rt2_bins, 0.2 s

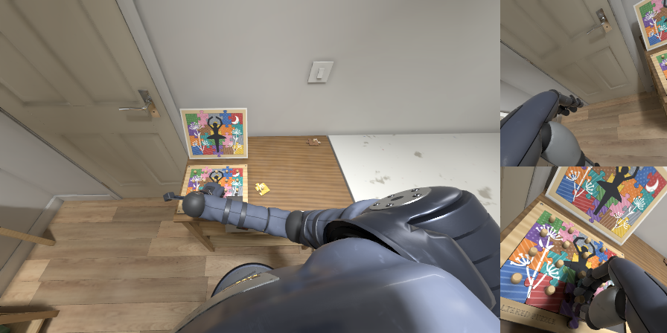R 461 -25 39, 0 1 -100, 81 -58 -1, 7, tips 15 36 124, 23 58 125, 6 58 125, -10 40 65, -21 39 58. L 351 356 385, 0 0 -100, -100 0 0, 96, tips 15 12 123, 21 -106 124, 4 -106 125, -13 -107 122, -28 -104 102. Base. Head -26 54. Camera 116 -31 698, 53 -26 -81, -44 -90 0

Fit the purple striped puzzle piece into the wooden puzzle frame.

0 128 128 127 127 128 128 244 128 128 128 128 128 128 128 128 128 128 128 128 128 128 128 128 128 128 128 128 128 0 128 128 128 128 128 128 128 128 128 128 128 128 128 128 128 128 128 128 128 128
